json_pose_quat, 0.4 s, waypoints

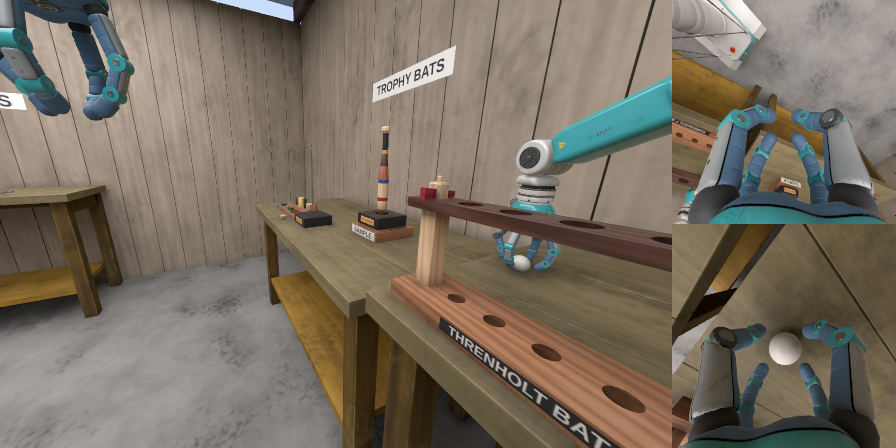R 561 -517 27, 2 1 -100, -97 -26 -2, 56, tips 0 -35 124, 35 0 123, 0 35 123, -35 0 123. L 465 171 289, 3 -1 -100, -1 100 -1, 28, tips 0 20 123, 21 0 123, 0 -21 123, -21 0 123. Base. Head -12 15. Camera 169 -20 237, 94 -20 -26, -21 -98 0
{"right": {"position": [0.561, -0.517, 0.027], "rotation": [0.010, -0.792, 0.610, -0.003], "gripper": 0.056, "thumb": [0.000, -0.035, 0.124], "index": [0.035, 0.000, 0.123], "middle": [0.000, 0.035, 0.123], "ring": [-0.035, 0.000, 0.123]}, "left": {"position": [0.465, 0.171, 0.289], "rotation": [0.015, -0.003, 1.000, -0.004], "gripper": 0.028, "thumb": [0.000, 0.020, 0.123], "index": [0.021, 0.000, 0.123], "middle": [0.000, -0.021, 0.123], "ring": [-0.021, 0.000, 0.123]}, "base": [0.000, 0.000, 0.000], "head": [-0.211, 0.262]}

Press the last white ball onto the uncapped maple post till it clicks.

{"right": {"position": [0.561, -0.517, 0.021], "rotation": [0.010, -0.792, 0.610, -0.004], "gripper": 0.057}, "left": {"index": [0.020, 0.000, 0.123]}}
